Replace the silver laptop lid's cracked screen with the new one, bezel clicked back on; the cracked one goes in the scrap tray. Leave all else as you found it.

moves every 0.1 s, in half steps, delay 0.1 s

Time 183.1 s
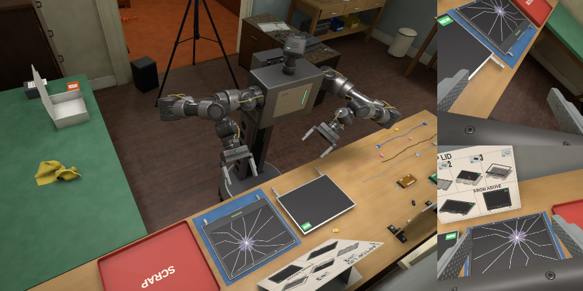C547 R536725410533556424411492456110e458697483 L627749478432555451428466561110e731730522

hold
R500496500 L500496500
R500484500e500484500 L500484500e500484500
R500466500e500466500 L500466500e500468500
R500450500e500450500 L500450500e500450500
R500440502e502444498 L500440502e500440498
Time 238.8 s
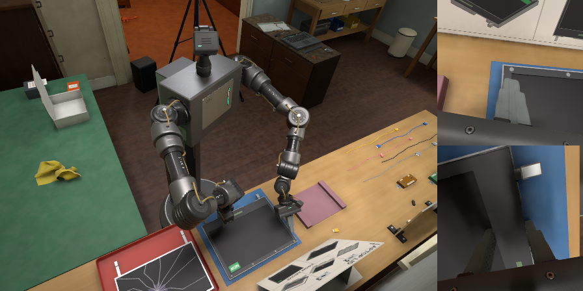C547 R520803406500600501452499588041e490703362 L599796393524572435407499464000e602709486

R500502500 L498496504
R500508500498500500520 L496492508500500500540
L496486514500500500540
R502500500500500500500 L495482518500500500540
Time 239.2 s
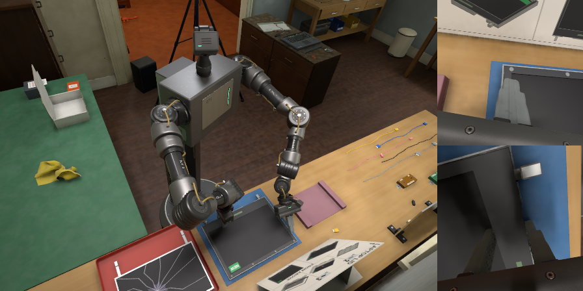C547 R520803406500600500452500588041e490703363 L599796393524572435407499464000e602708487

R500476498 L491470528500500500540
R496448494500500500509e496458492 L483454540500500500532
R483424476496500498500e478436483 L478434557
R471414455492500494500e451426477 L474422571
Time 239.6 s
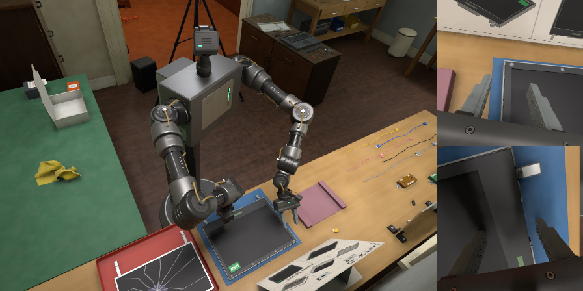C547 R520800405500600500452500588070e489700362 L597790398524572435407499464056e606703490

R458416435488500492500 L472418575
R452422425486500492500 L470420571
R456434429486500494500 L474432561
R464450443490500494500 L481448547
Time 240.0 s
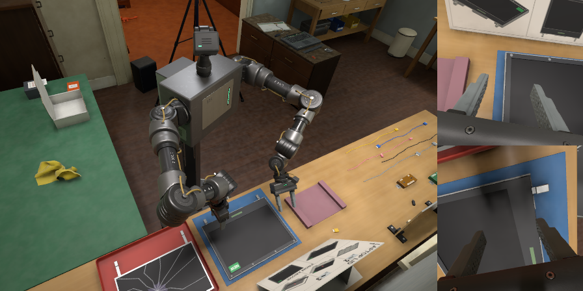C547 R513784395505600493452508587070e477687357 L592776412524572435407499464059e614692497

R481472467494500498500 L491470528
R494488486 L498488512
hold
hold
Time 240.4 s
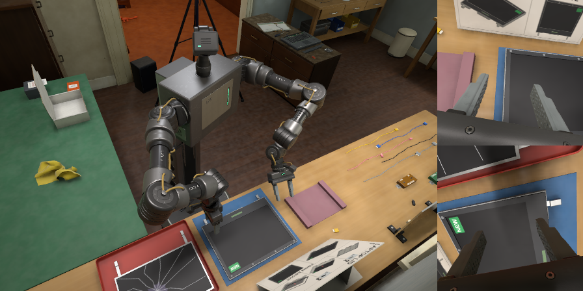C547 R508777387507599488453514587070e467682356 L590768418524572435407499464059e616687500

hold
R498500500
hold
hold
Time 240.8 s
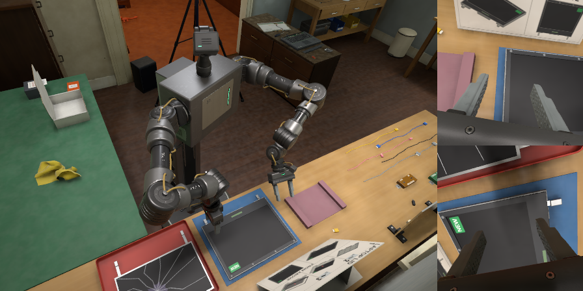C547 R508777387507599488452514587070e467682356 L590768418524572435407499464059e616687500

hold
hold
hold
hold
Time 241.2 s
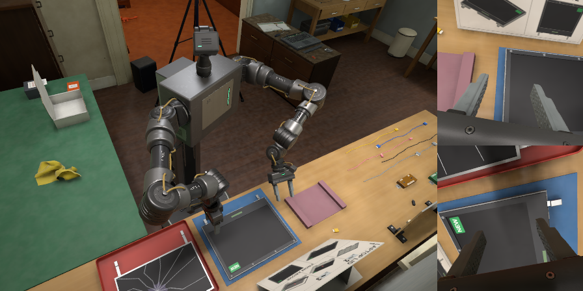C547 R508777387507599488452514587070e467682356 L590768418524572435407499464059e616687500

hold
hold
hold
hold
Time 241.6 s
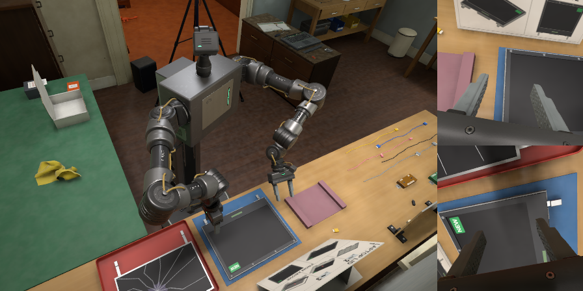C547 R508777387507599488452514587070e467682356 L590768418524572435407499464059e616687500

done
